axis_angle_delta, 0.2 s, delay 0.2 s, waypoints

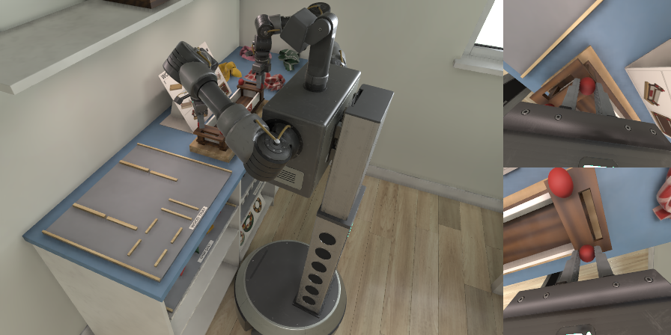R 465 -493 141, 0 0 -100, 1 -100 0, 28. L 527 -69 138, 0 -1 -100, 72 -70 0, 28. Base. Camera -196 870 948, 34 -66 -67, -88 -48 3

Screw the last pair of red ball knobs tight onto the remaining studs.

right position: -0.1 0.0 0.0; rotation: 0.00 0.00 -1.00 51.5; gripper: 0.0
left position: 0.1 0.1 0.0; rotation: -0.01 -0.01 -1.00 51.5; gripper: 0.0
base: 0.0 0.0 0.0
